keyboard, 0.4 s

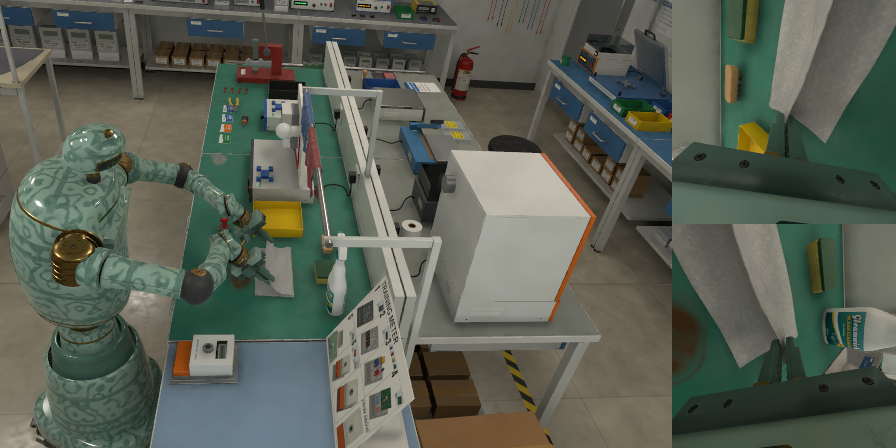R -103 1251 1402, 70 71 8, 70 -71 6, 8. L -124 1258 1620, 70 71 8, -71 70 -8, 2. Base. Camera 2107, 6 58 81, 100 -9 0

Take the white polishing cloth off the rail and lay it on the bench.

R> a18 f15 s3 x3 L> a15 f16 s2 x2
